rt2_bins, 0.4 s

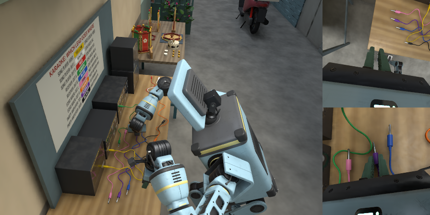R 546 -262 796, 11 -60 -79, -98 -18 0, 13. L 405 326 1058, 24 0 -97, 1 -100 0, 12. Base. Camera 312 960 1934, 5 -80 -60, -99 -10 4

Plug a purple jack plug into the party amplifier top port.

0 119 107 163 128 128 147 255 128 128 128 128 128 128 228 128 128 128
